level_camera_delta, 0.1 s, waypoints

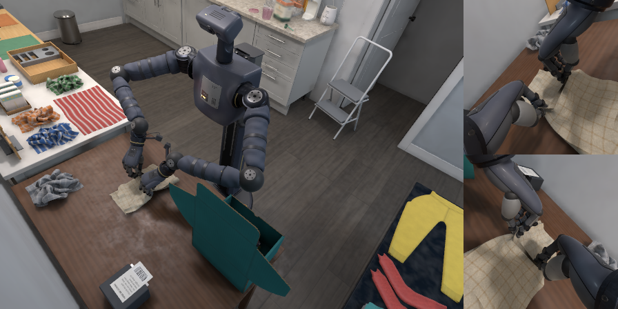R -313 1002 822, 11 99 -3, -33 1 -94, 0, tips 12 49 120, 23 53 126, 4 61 123, -12 51 121, -28 53 109. L -244 1002 750, -3 99 11, 96 0 28, 0, tips 13 -44 122, 22 -52 126, 4 -60 122, -13 -51 122, -28 -53 110. Base. Camera 1057, 8 71 70, 99 -11 0

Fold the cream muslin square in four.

R498486501500500500500t508529482i495472485m500495498r500500500l500501500 L501487498501499499500t507466479i495527486m500502499r500501500l500500500
